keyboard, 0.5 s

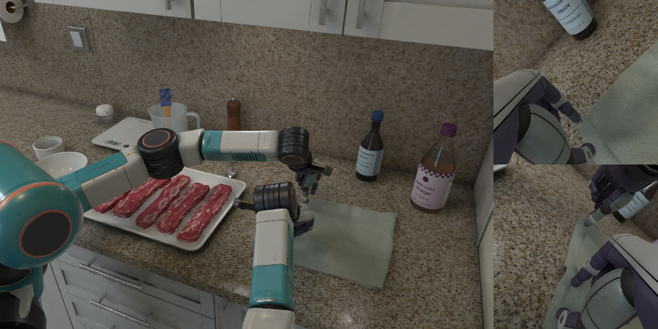R 97 657 718, 2 100 3, 48 -4 88, 13, tips 15 25 122, 15 70 123, 6 37 87, -9 31 78, -19 32 71. L 172 659 894, -1 100 -2, -51 -3 -86, 13, tips 15 -25 122, 15 -70 123, 6 -37 87, -9 -32 79, -18 -32 70. Camera 698, 0 53 85, 100 0 0

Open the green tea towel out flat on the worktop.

R> d1 f22 s3 x1 L> a3 f23 s2
